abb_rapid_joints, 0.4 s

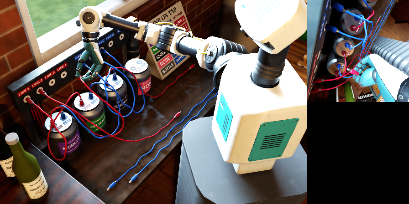R joints 25 62 70 -96 104 -32, 453 -447 354, 65 53 -54, -65 3 -76, 9, tips 16 37 124, 23 61 126, 5 60 126, -12 54 122, -28 55 109. Torso joints 452. Base. Camera 357 524 1187, -13 -68 -72, -98 18 1
MoveAbsJ [25.4,62.0,70.4,-96.4,104.1,-31.7], vmax, fine, tool0;
g_MoveTo 8.6;
Set_thumb [15.8,37.0,124.2];
Set_index [22.8,61.3,126.3];
Set_middle [4.5,60.1,125.8];
Set_ring [-12.5,53.9,121.6];
Set_little [-27.5,55.3,108.7];
Set_torso [451.8];
Set_base [0.0,0.0,0.0];

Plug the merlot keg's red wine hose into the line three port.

MoveAbsJ [30.3,54.1,63.3,-111.9,94.0,-51.1], vmax, fine, tool0;
g_MoveTo 0.0;
Set_thumb [18.5,63.2,112.7];
Set_index [20.4,42.8,119.3];
Set_middle [4.6,52.2,122.5];
Set_ring [-12.1,53.4,121.4];
